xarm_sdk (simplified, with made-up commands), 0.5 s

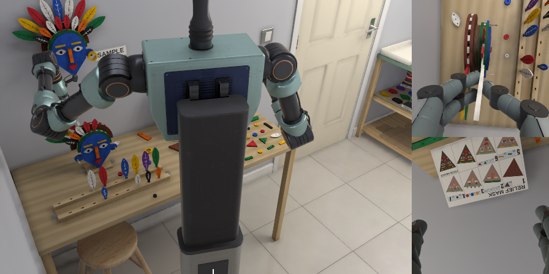R 527 -238 1225, 77 19 -60, -15 98 12, 126, tips 0 -75 146, 12 74 147, -12 74 147. L 513 455 1133, 12 -20 -97, -93 -35 -4, 0, tips 0 8 145, 12 -6 147, -12 -8 146. Base. Camera -938 203 1979, 79 -18 -58, -21 -98 1
right.set_servo_cartesian([526.6, -237.8, 1225.2, 169.0, 52.0, -180.0])
right.set_gripper_position(850)
right.move_thumb(0.0, -74.9, 145.6)
right.move_index(11.5, 73.7, 146.7)
right.move_middle(-11.5, 73.7, 146.7)
left.set_servo_cartesian([513.1, 455.0, 1132.7, -177.5, -13.3, -69.9])
left.set_gripper_position(0)
left.move_thumb(0.0, 8.1, 144.8)
left.move_index(11.5, -6.4, 146.6)
left.move_middle(-11.5, -7.9, 145.9)
base.move(0.0, 0.0, 0.0)

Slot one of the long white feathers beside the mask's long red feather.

right.set_servo_cartesian([526.6, -237.9, 1225.1, 169.0, 52.0, -180.0])
right.move_index(11.5, 73.6, 146.8)
right.move_middle(-11.5, 73.6, 146.8)
left.set_servo_cartesian([550.1, 454.8, 1102.9, -176.0, -16.1, -69.6])
left.move_thumb(0.0, -11.3, 133.8)
left.move_index(11.5, 10.5, 138.6)
left.move_middle(-11.5, 7.1, 139.2)
base.move(0.1, -0.1, 0.0)
